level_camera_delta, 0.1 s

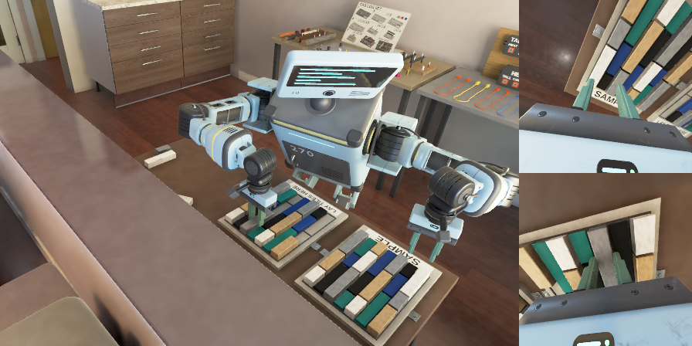R 35 801 890, 0 100 0, -70 0 72, 28. L 450 701 681, -1 100 0, -87 -1 49, 40. Base. Camera 842, 3 58 82, 100 -6 0

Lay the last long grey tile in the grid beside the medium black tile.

R500502500500500499513 L500500500 B500500500
